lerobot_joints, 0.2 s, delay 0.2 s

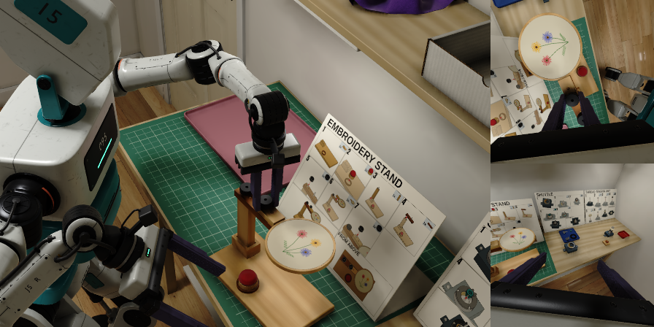R joints 79 91 -40 124 88 -79 -149, 461 -383 344, 76 7 -64, 9 -100 0, 128. L joints 108 -1 -89 56 -75 102 -4, 509 -19 235, -2 2 -100, -89 -46 1, 31. Torso joints 311. Base. Camera 621 -1086 1275, -11 75 -65, 99 14 0
{"right_j1.pos": 78.6, "right_j2.pos": 90.6, "right_j3.pos": -39.6, "right_j4.pos": 124.5, "right_j5.pos": 87.5, "right_j6.pos": -78.7, "right_j7.pos": -149.3, "right_grip.pos": 100, "left_j1.pos": 108.2, "left_j2.pos": -0.6, "left_j3.pos": -88.9, "left_j4.pos": 56.4, "left_j5.pos": -74.7, "left_j6.pos": 102.0, "left_j7.pos": -3.8, "left_grip.pos": 25, "t1.pos": 311.3, "forward.pos": 0.0, "left.pos": 0.0, "turn_left.pos": 0.0}

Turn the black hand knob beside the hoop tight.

{"right_j1.pos": 78.6, "right_j2.pos": 90.5, "right_j3.pos": -39.6, "right_j4.pos": 124.5, "right_j5.pos": 87.5, "right_j6.pos": -78.8, "right_j7.pos": -149.2, "right_grip.pos": 100, "left_j1.pos": 106.5, "left_j2.pos": -0.6, "left_j3.pos": -85.9, "left_j4.pos": 56.5, "left_j5.pos": -77.6, "left_j6.pos": 103.4, "left_j7.pos": -52.1, "left_grip.pos": 0, "t1.pos": 311.3, "forward.pos": 0.0, "left.pos": 0.1, "turn_left.pos": 0.0}
